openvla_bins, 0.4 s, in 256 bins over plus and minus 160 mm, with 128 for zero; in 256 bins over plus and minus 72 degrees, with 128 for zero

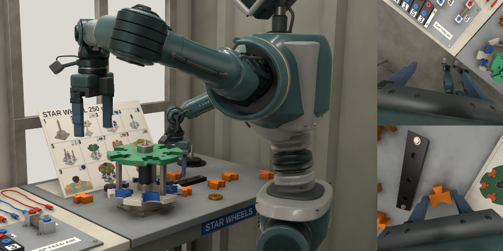R -52 169 1847, -2 98 18, -98 -5 19, 59. L -214 3 1160, -1 98 18, 36 -16 92, 110. Base. Camera 527, 1 -98 -18

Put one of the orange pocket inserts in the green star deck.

128 127 128 128 128 128 83 128 128 128 128 128 128 255 128 128 128
